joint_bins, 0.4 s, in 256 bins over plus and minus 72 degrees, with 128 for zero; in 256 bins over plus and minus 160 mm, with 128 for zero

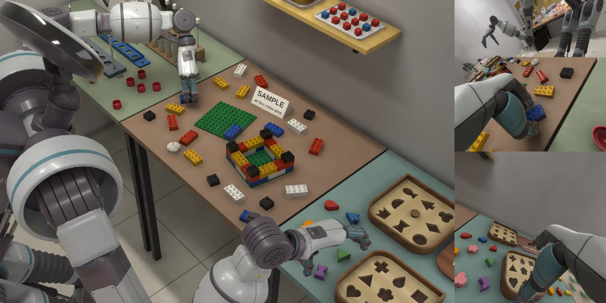R joints 38 31 34 133 38 -90 4, 598 -497 187, 37 -4 -93, 92 -11 37, 119, tips 21 -14 152, 30 130 154, 6 130 155. L joints 92 70 -68 89 121 -83 -91, 638 431 34, -1 -6 -100, 25 97 -6, 41, tips 21 -28 153, 30 -89 154, 6 -89 155. Torso joints 379. Base. Camera 4 -1107 1281, 34 65 -68, 89 -46 -1

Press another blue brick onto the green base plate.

128 128 128 128 128 128 128 255 128 128 128 128 128 128 128 128 128 127 128 128 127 128 129 127 27 128 118 128 128 139 128 128 135 127 128 128 128 128
